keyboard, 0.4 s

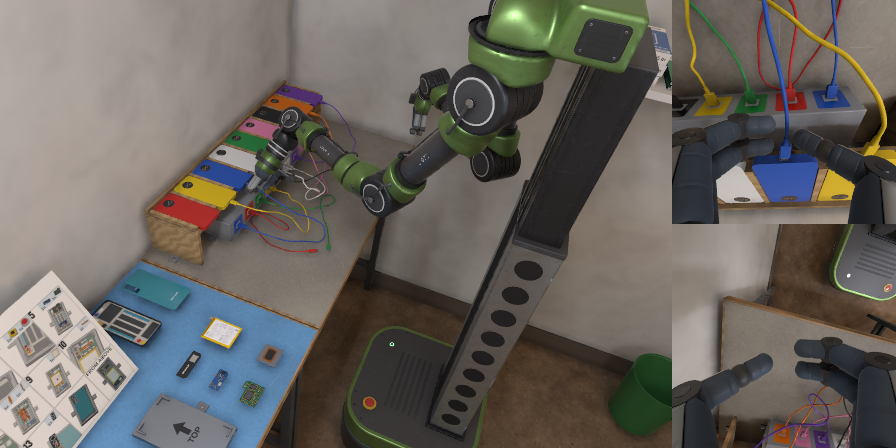R 355 926 1500, -7 100 4, -3 3 -100, 19, tips 0 -19 129, 12 18 131, -12 17 131. L -139 938 1134, -29 95 13, -52 -3 -86, 16, tips 0 17 129, 12 -16 131, -12 -16 131. Base. Camera 1063, 6 68 73, 100 -9 0

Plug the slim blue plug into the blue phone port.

L> a1 r1 w6 k1 e3 x1
